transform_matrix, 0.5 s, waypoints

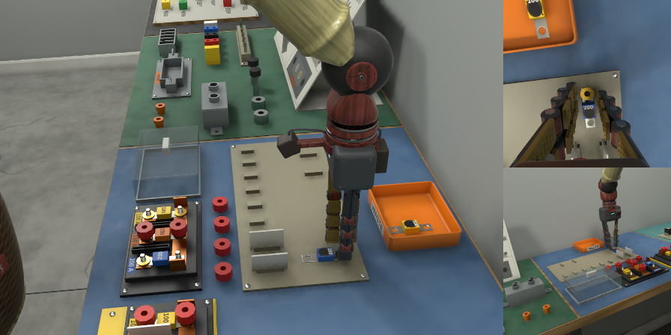R 718 85 39, 0 0 -100, 14 -99 0, 26. Camera 696 -511 583, -15 81 -57, 99 15 -4
matrix: 0.990 0.144 -0.003 0.718 0.144 -0.990 -0.002 0.085 -0.003 0.002 -1.000 0.039; gripper: 0.026

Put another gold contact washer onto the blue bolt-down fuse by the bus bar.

matrix: 0.992 0.127 0.002 0.718 0.127 -0.992 -0.002 0.085 0.002 0.002 -1.000 0.025
